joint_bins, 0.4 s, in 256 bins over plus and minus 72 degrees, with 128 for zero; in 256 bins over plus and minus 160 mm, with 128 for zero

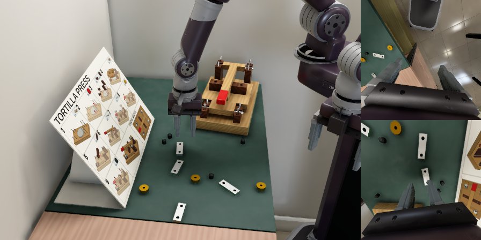R joints 34 39 30 89 0 22 106, 384 -409 930, -1 1 -100, 64 -77 -1, 34. L joints -31 11 33 105 0 32 31, 350 14 1056, 0 0 -100, 0 100 0, 94. Torso joints 822. Base. Camera 1078 224 1602, -61 -57 -56, -68 73 -1

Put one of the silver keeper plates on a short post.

123 138 125 117 128 131 131 92 128 128 128 128 128 128 128 255 128 128 128 128
